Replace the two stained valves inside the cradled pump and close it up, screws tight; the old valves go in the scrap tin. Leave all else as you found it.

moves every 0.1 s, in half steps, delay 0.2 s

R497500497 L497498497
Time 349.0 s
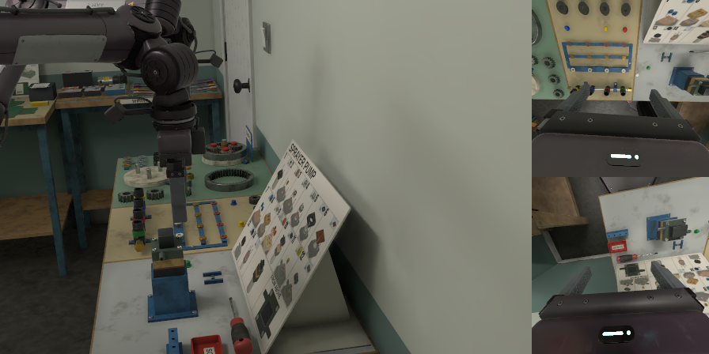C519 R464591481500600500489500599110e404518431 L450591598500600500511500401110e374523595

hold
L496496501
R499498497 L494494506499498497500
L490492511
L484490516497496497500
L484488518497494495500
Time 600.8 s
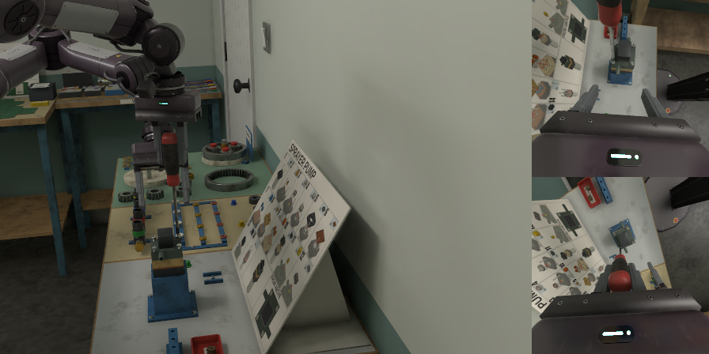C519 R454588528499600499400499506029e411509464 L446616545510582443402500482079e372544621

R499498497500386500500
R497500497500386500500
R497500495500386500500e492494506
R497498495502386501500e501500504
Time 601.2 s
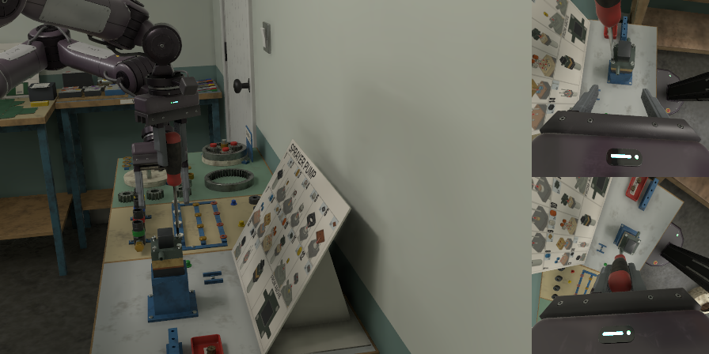C519 R454588528500600498431499427029e406504465 L446616545510582443402500482079e372544621

R499498497501386503500e501502504
R499498497499386502500e498502508
R498498499500384500500e498500506
R497498497500384500500
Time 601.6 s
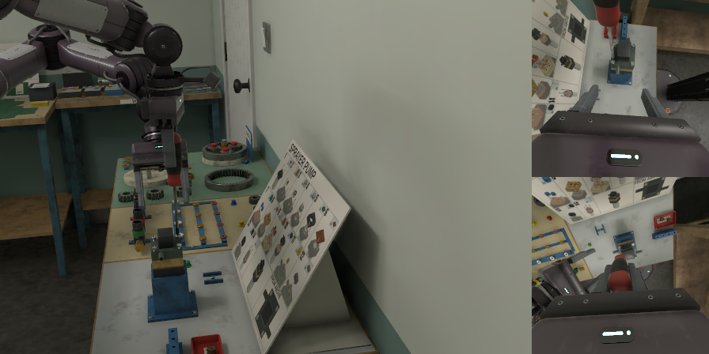C519 R454588528500600499511499401029e404503464 L446616545510582443402500482079e372544621

R497496497502386501500e495498503
R497498497502386501500e501504503
R499500497500386500500e503504503
R499498497500384500500e503504505
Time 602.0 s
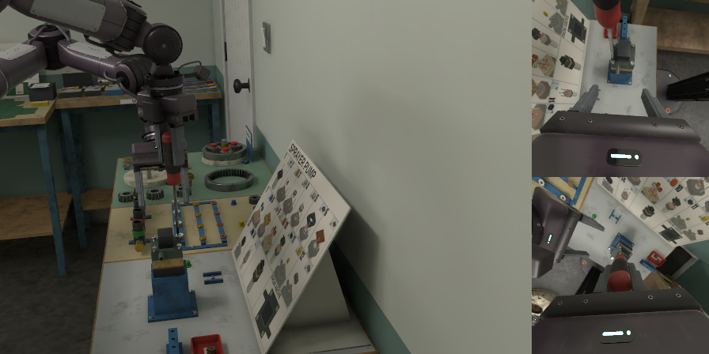C519 R454588528501600500583499445029e402501465 L445616545510582443402500482079e372544621

R496498499499384502500e503504505
R497498497499384502500e503504505
R497498497500384500500e503504505
R497498497502386501500e503504503
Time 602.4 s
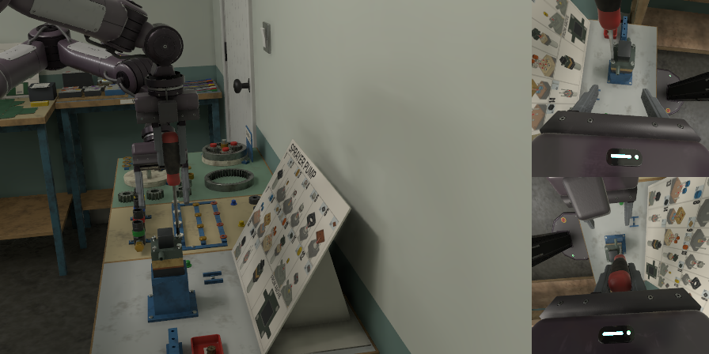C519 R454588528500600500596500529029e402501464 L446616545510582443402500482079e372544621

R497498497502394501500e503504505
R499498497500434500500
R499498497500476500500
hold
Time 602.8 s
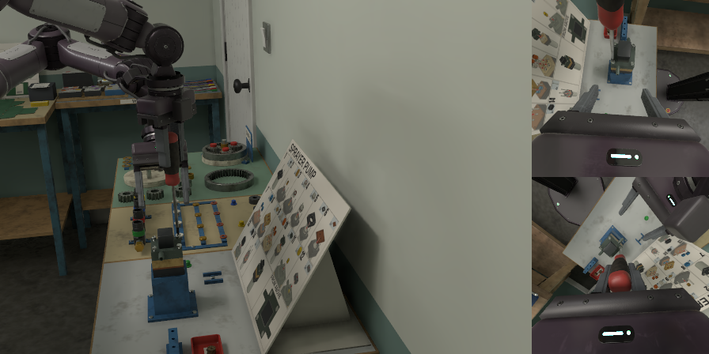C519 R454588528500600501546500589029e402501464 L446616545510582443402500482079e372544621

R497498497
R497500497
R497506497
R497512497500508500500
R499510497500548500500
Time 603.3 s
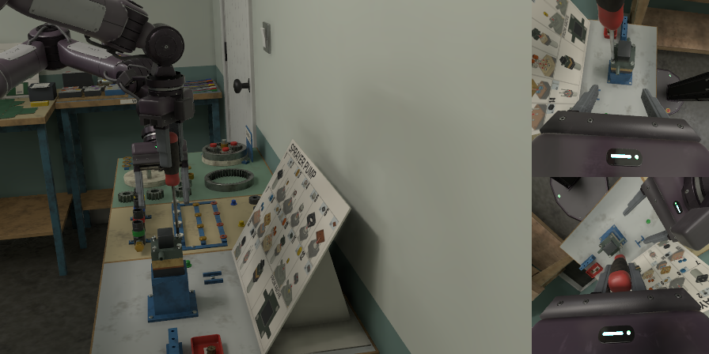C519 R454588528500600500542500591029e402501464 L446616545510582443402500482079e372544621

R499506497500592500500
R499506497500612500500
R499506497500616500500
R499506496501616498500
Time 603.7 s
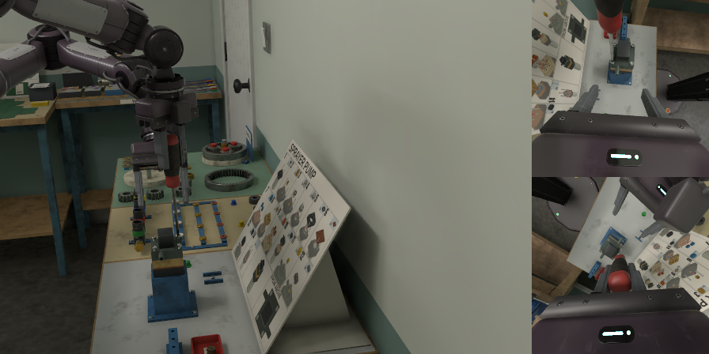C519 R454589528500600500563500578029e404503464 L445616545510582443402500482079e372544621

R497506495501616498500
R497506495498616499500
R499506496498618499500
R499506496498618499500e517522506
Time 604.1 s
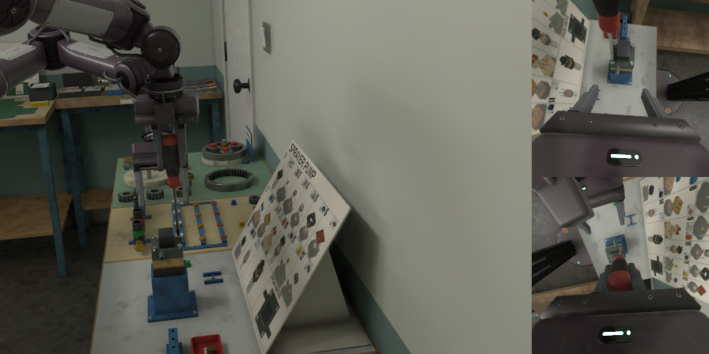C519 R454589528501600501600499502029e410507462 L445616545510582443402500482079e372544621

R497506495498616499500e508512507
R497506495499616497500e503508509
R497506495499616497500e499506510
R497506495498616499500e499504510
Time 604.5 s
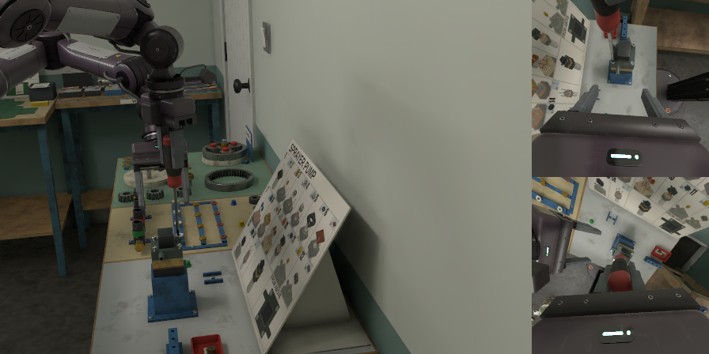C519 R454589528500600500558500418029e413510463 L446616545510582443402500482079e372544621

R497506495498618499500e501506511
R497506495498618499500e498504512
R497506495498616499500e496504511
R497506495498616499500e501506509
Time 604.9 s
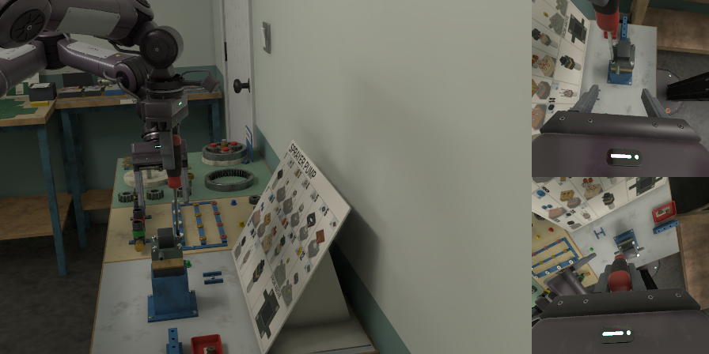C519 R454589528500600499474499403029e413511463 L445616545510582443402500482079e372544621

R497506495498616499500e503508509
R497506495500616500500e504508508
R497506495500618500500e504508506
R497506497498618499500e502506507
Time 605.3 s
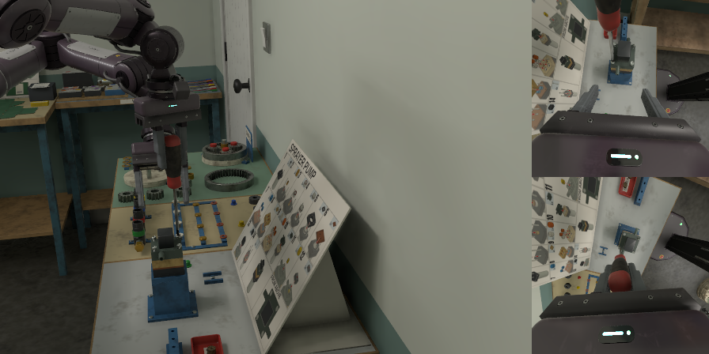C519 R454589528500600499410500457029e413511463 L445616545510582443402500482079e372544621

R497506497498608499500e499504508
R497498497500568500500
R497490497500518500500
R497490497499456502500
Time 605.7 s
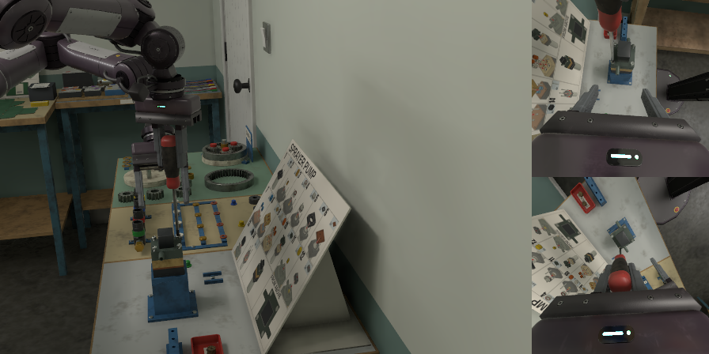C519 R454589528499600499408500540029e413511463 L445616545510582443402500482079e372544621

R497494497500408500500
R495498496500390500500
R497498497500386500500
R499498496500386500500e472478510
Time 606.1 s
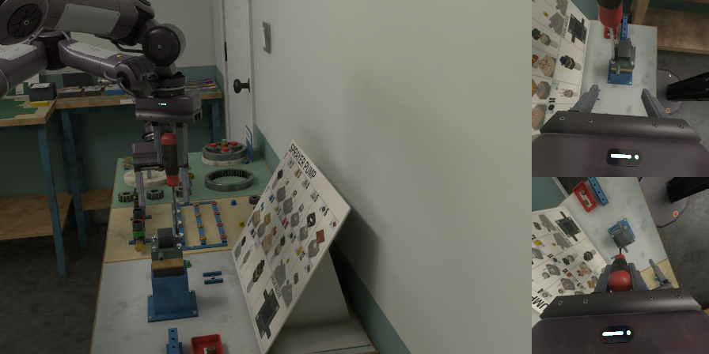C519 R454588528499600499401499516029e411509464 L446616545510582443402500482079e372544621

R499498496500386500500
R497498497502386501500
R497498497502386501500e494498504
R499498497500386500500e503506505
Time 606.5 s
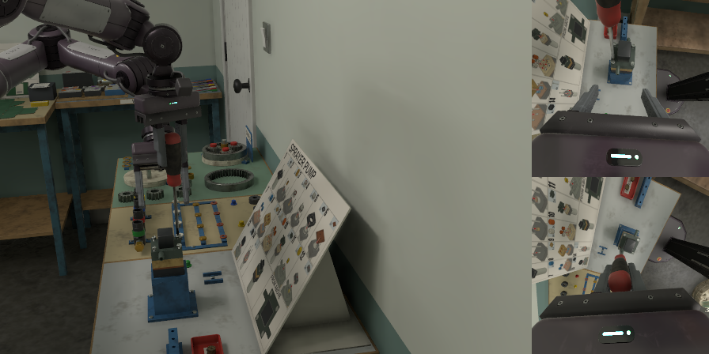C519 R454588528500600498417499444029e405504465 L446616545510582443402500482079e372544621

R499498497500384500500e502504507
R499498497500384500500e498500506
R497498497500386500500
R497498497500386500500e496498505
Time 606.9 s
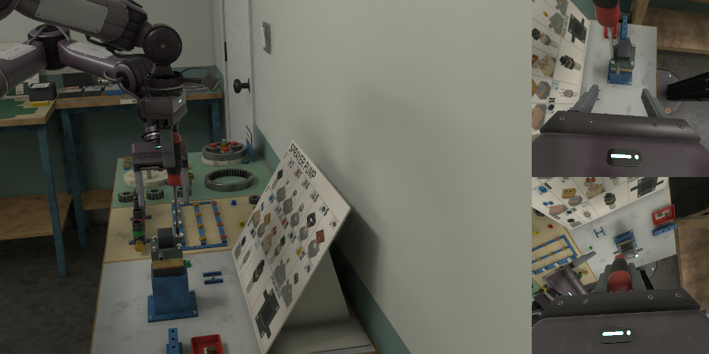C519 R454588528501600499501499400029e404503465 L446616545510582443402500482079e372544621

R497498497501386503500e503504505
R499500497501386503500e503504503
R499498497500386500500e501502504
R497498497500384500500e503502505
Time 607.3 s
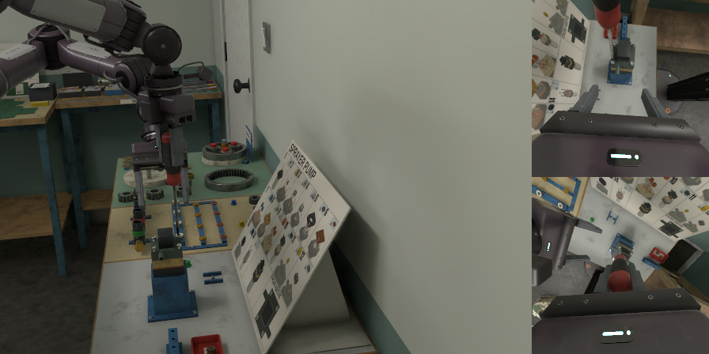C519 R454588528501600499577499436029e402501464 L445616545510582443402500482079e372544621

R496498499500384500500e505506504
R497498497500386500500e503506505
R499498497499386502500e503506505
R499498497499386502500e502504507
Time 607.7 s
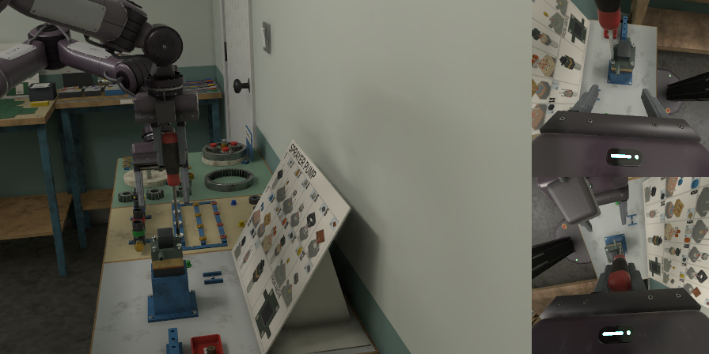C519 R454588528501600500598499518029e402501464 L446616545510582443402500482079e372544621

R497500497500392500500
R495508496500432500500e504506506
R497512497500484500500e518516502
R499510497500546500500
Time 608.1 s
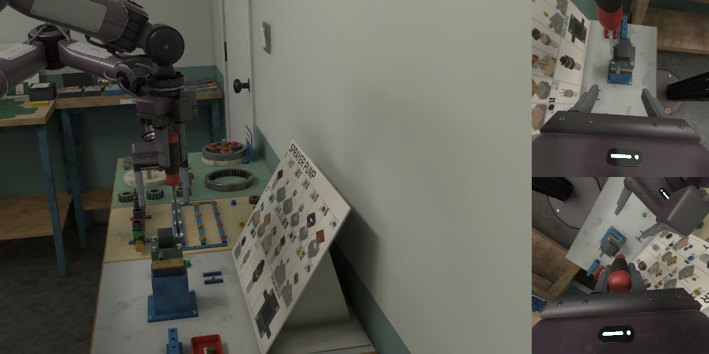C519 R454588528500600500559500581029e401501465 L446616545510582443402500482079e372544621

R499506497500592500500
R499506496500612500500
R499506496500618500500
R499506496501618498500
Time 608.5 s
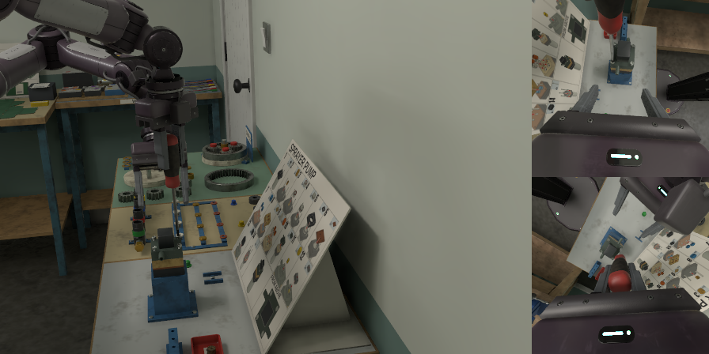C519 R454589528500600500563500578029e405503464 L445616545510582443402500482079e372544621

R499506497499618497500
R497506495498618499500
R497506495498618499500
R499506496499618497500e513516506
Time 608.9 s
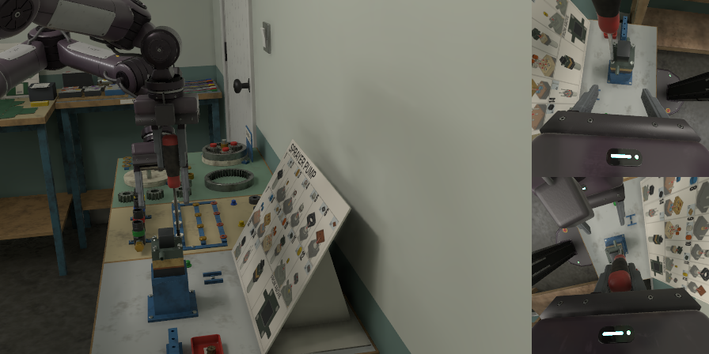C519 R454589528500600500600500492029e411508463 L445616545510582443402500482079e372544621

R497506495498618499500e499504508
R497506495498618499500e499504510
R497506495498616499500e499506510
R497506495498618499500e499506510
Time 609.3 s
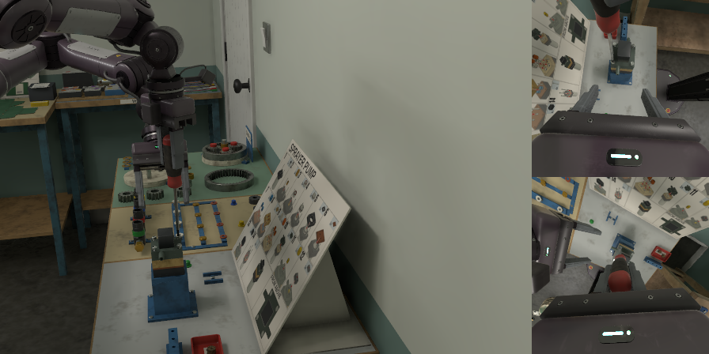C519 R454589528500600500566500425029e414511462 L446616545510582443402500482079e373544621

R497506495498618499500e499506510
R497506495498618499500e501506511
R497506495498618499500e501506511
R497506495498616499500e499504510
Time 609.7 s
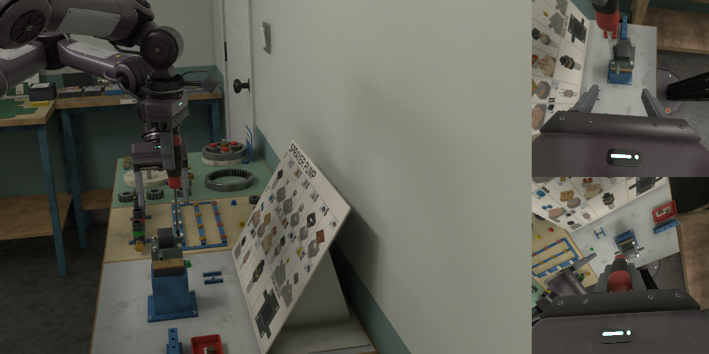C519 R454589528500600499475500403029e413511463 L445616545510582443402500482079e372544621

R496506494498618499500e499504510
R495506496498618499500e501506509
R497506497498618499500e503508509
R497506497499618502500e504508508
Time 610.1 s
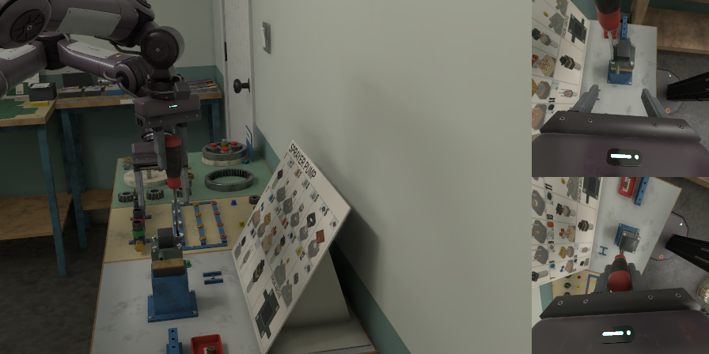C519 R454589528500600499410500457029e413511463 L445616545510582443402500482079e372544621

R497506495500610500500e503506505
R497506497500568500500
R497506497500526500500
hold
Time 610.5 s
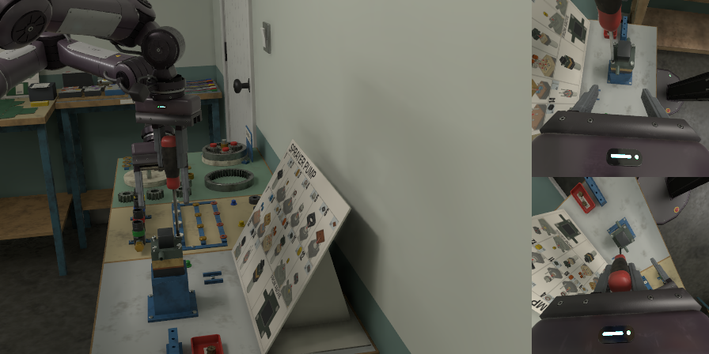C519 R454589528499600499408500540029e413511463 L445616545510582443402500482079e372544621

hold
R497498497
R497490497500492500500
R497490497500452500500
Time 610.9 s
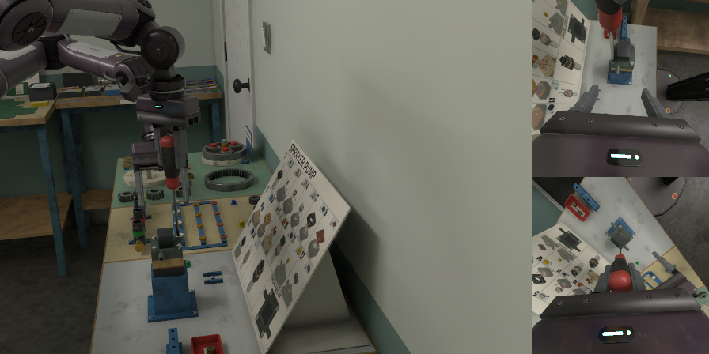C519 R454589528499600499413500550029e414511463 L445616545510582443402500482079e372544621

R497494497500410500500e474480515
R497496497500390500500
R497496497500386500500
R497498497500386500500
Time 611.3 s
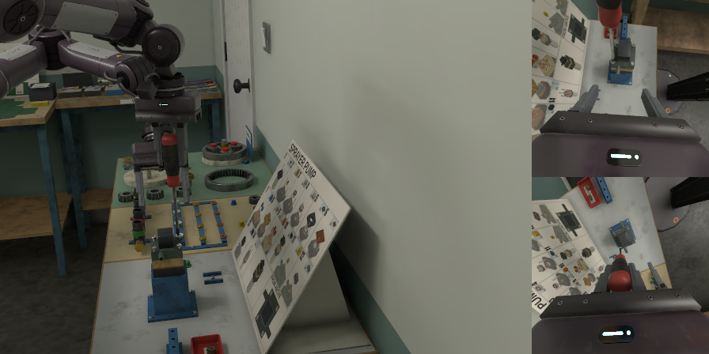C519 R454588528499600499400499506029e411508464 L446616545510582443402500482079e372544621

R497500497500386500500
R499498497500386500500
R499498497500386500500e494496506
R497498497502386501500e503502503
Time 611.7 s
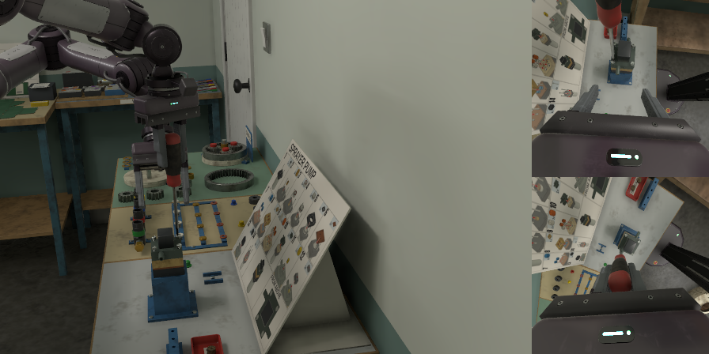C519 R454588528500600498432499427029e405504465 L446616545510582443402500482079e372544621

R499498497501386503500e501502503
R499498497500384500500e498502506
R499498497500386500500e498500506
R497498497500386500500e496500505
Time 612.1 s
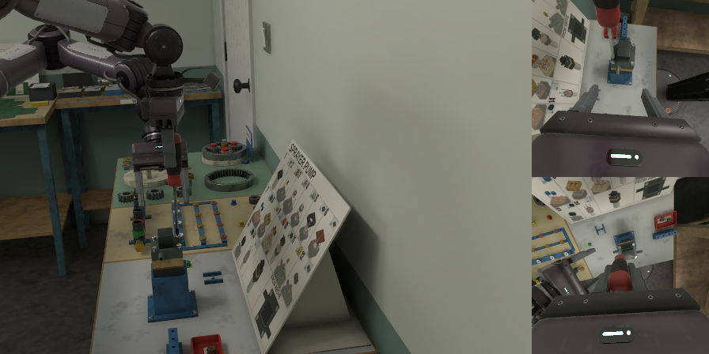C519 R454588528500600499512499401029e404502465 L446616545510582443402500482079e372544621

R497498497500386500500e496500505
R497498497500384500500e501502504
R497498497501384503500e503502505
R499500497501386503500e503504503
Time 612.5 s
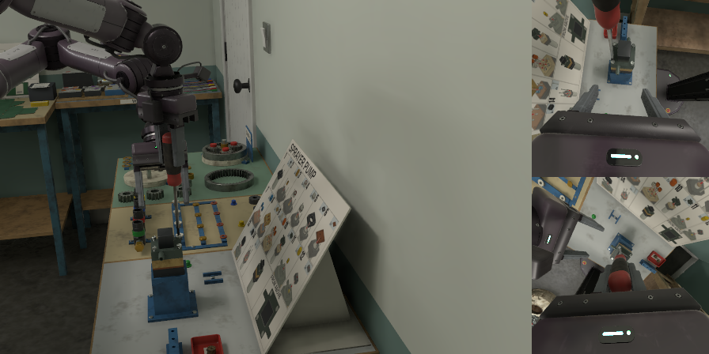C519 R454588528501600499583499445029e402502465 L445616545510582443402500482079e372544621

R499500497500386500500e505504504
R497498497500386500500e503504505
R497498497500384500500e501504504
R497498497500384500500e503506505
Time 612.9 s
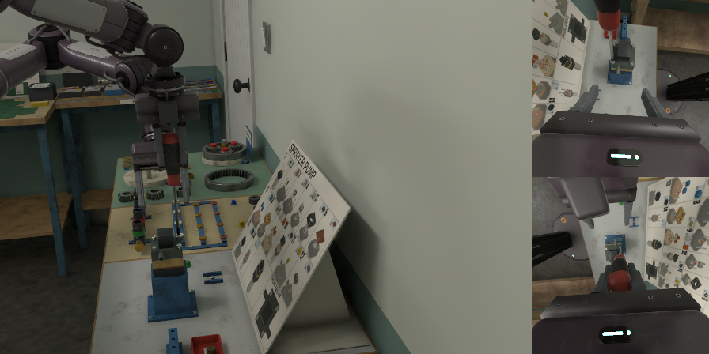C519 R454588528500600500598500518029e402501464 L446616545510582443402500482079e372544621

R497498497499394502500
R497506497499434502500e506508506
R497512497500484500500
R499510497500544500500
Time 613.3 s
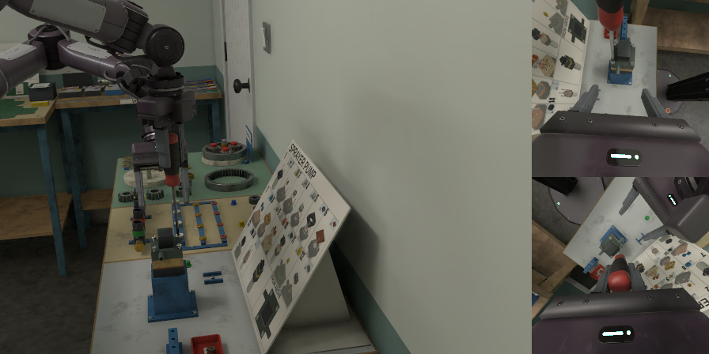C519 R454589528499600500546501589029e402501465 L446616545510582443402500482079e372544621

R499506497500592500500
R499506497501614498500
R499506497501616498500
R499506496500616500500
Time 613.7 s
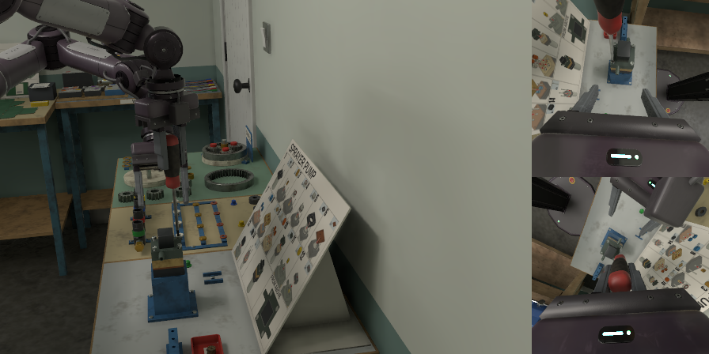C519 R454589528500600500571500571029e405503464 L445616545510582443402500482079e372544621

R499506496500618500500
R497506495499618497500
R497506495499618497500
R499506496498618499500e513518506
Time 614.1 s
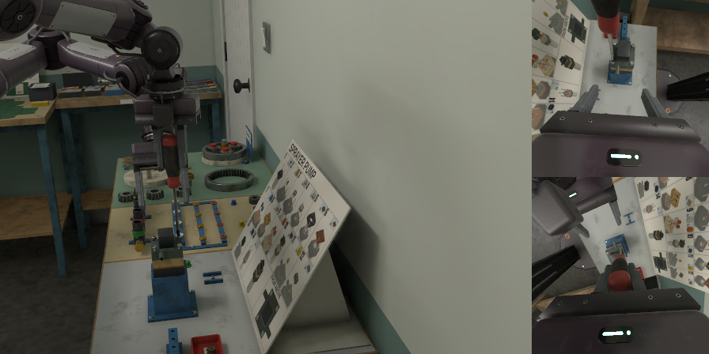C519 R454590528500600500598500481029e411508462 L445616545510582443402500482079e372544621

R499506496498612499500e501506511
R497506495498586499500
R497506495498556499500e502508507
R497506495498542499500e495502509
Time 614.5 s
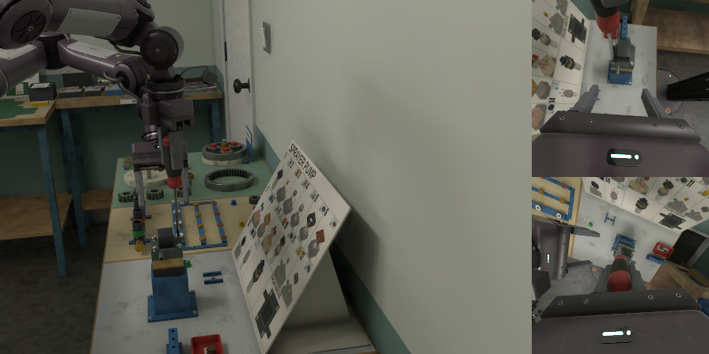C519 R454590528500600500559500419029e414511462 L445616545510582443402500482079e373544621

R497506495498540499500
R497506495498540499500
R497506495498546499500e499504510
R497506495498572499500e496500511
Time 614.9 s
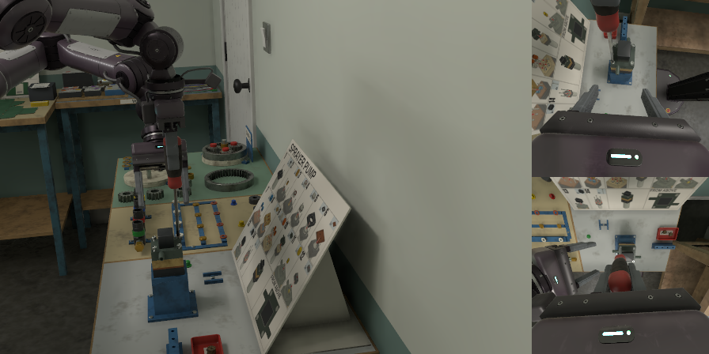C519 R454590528500600500526500404029e414511462 L445616545510582443402500482079e372544621

R497506495498600499500e496500511
R497506495498614499500e498502512
R497506495498612499500e501508511
R497506495498586499500e499506510
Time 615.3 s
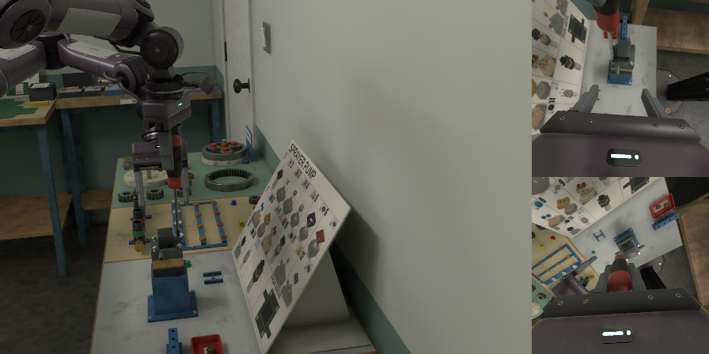C519 R454590528500600499474500403029e413511463 L445616545510582443402500482079e372544621

R497506495498556499500
R497506495498542499500
R497506495498540499500e501506509
R497506495497540501500e495500509
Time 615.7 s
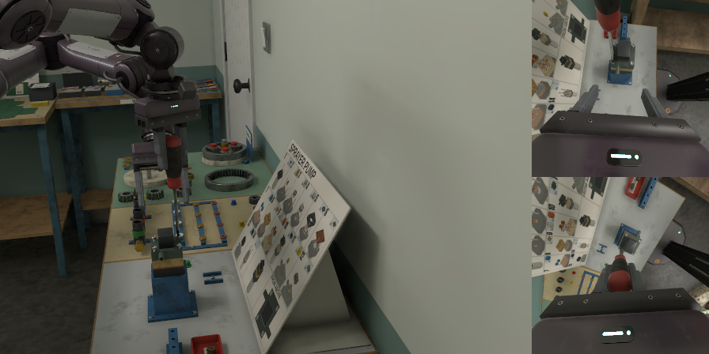C519 R454590528500600499420500440029e413511463 L445616545510582443402500482079e372544621

R497506497498546499500
R495506496498572499500e501506509
R497506495500600500500e500504506
R497506495500614500500e502506507
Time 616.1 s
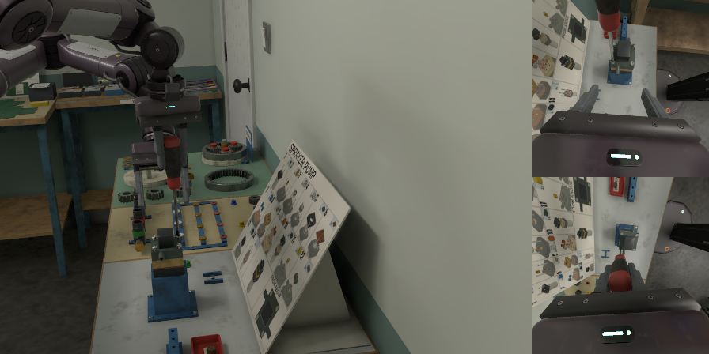C519 R454590528500600499404500471029e414511463 L445616545510582443402500482079e373544621

R497504497500610500500
R497498497500568500500
R497490497499518502500
R497490497499458502500
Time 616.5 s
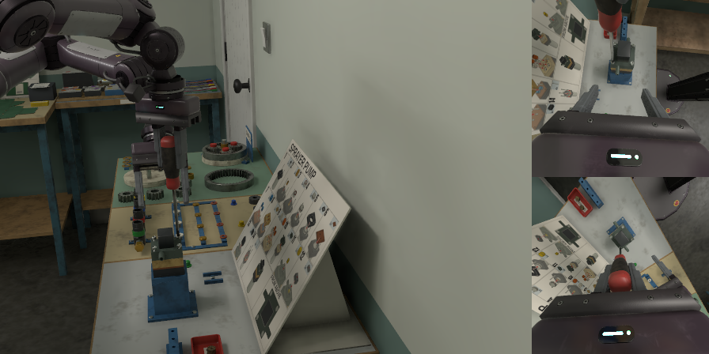C519 R454590528500600499411500545029e414512463 L445616545510582443402500482079e372544621

R495494496500410500500
R495496496500390500500e474476508
R497498497500386500500
R499498497500384500500
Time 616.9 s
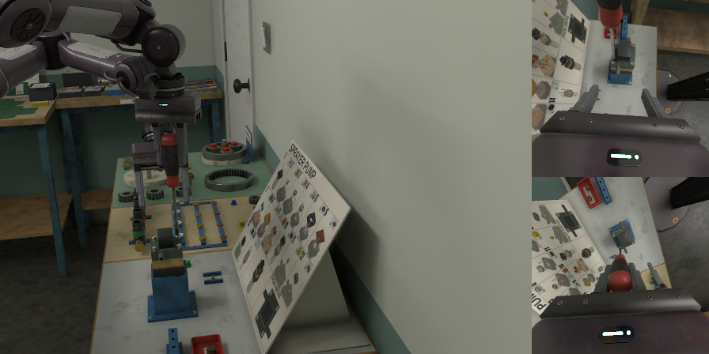C519 R454589528499600499400499506029e413510464 L446616545510582443402500482079e372544621

R499498497502384501500
R499498497502386501500
R497498497502386501500
R497498497500386500500e487494506
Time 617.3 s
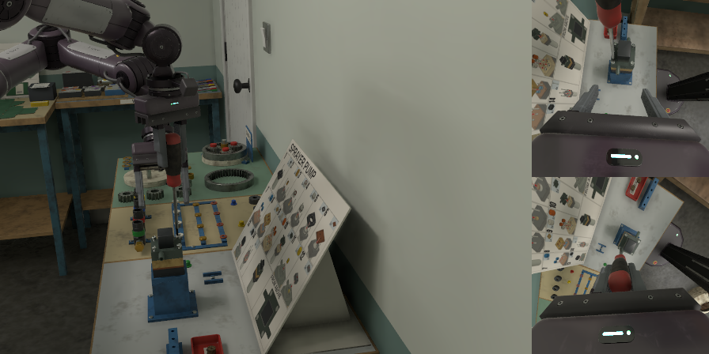C519 R454588528500600498424499435029e407505464 L446616545510582443402500482079e372544621

R497498497500386500500e496500507
R499500497500386500500e498502506
R499498497500386500500e497500503
R499498497502384501500e497500503
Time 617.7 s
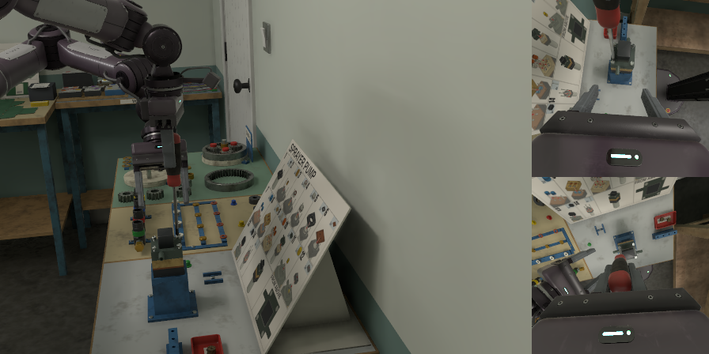C519 R454588528500600499512499401029e404502465 L445616545510582443402500482079e372544621

R499498497502384501500e499500504
R497498497500386500500e500502506
R497498497500386500500e500502506
R497498497499386502500e503504505
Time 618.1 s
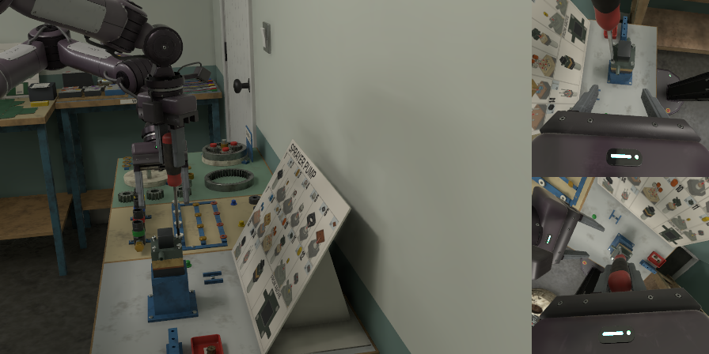C519 R454588528501600500584499445029e402501464 L446616545510582443402500482079e372544621

R499498497499384502500e503504505
R499500497500384500500e503504505
R497498497502384501500e503504503
R497498497501386503500e503504505
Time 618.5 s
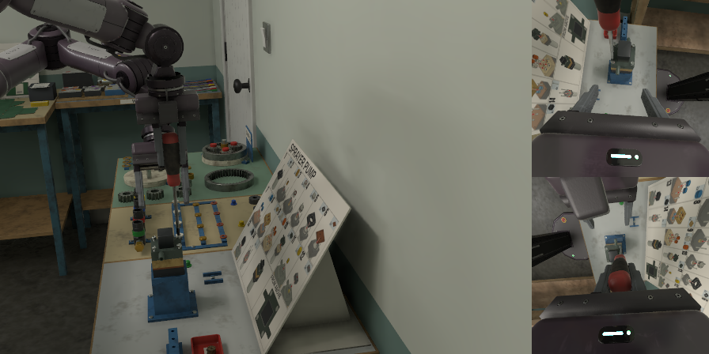C519 R454588528500600500596500529029e402501464 L446616545510582443402500482079e372544621

R497498497500394500500e501504509
R496498499500434500500
R497498497500476500500
hold
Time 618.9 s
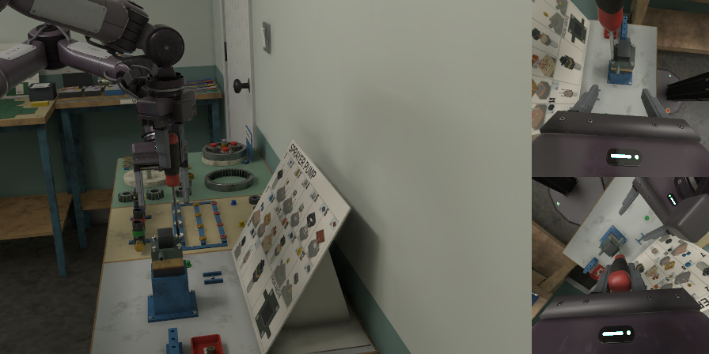C519 R454589528500600500546500589029e402501464 L446616545510582443402500482079e372544621

hold
R499506497
R499512497500508500500
R497510497500550500500
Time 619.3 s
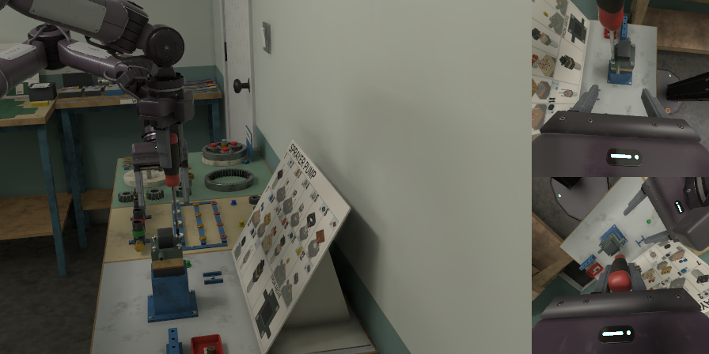C519 R454589528500600500542500591029e402501464 L446616545510582443402500482079e372544621

R497506497500594500500
R499506497500614500500
R499506497500620500500
R499506497501620498500
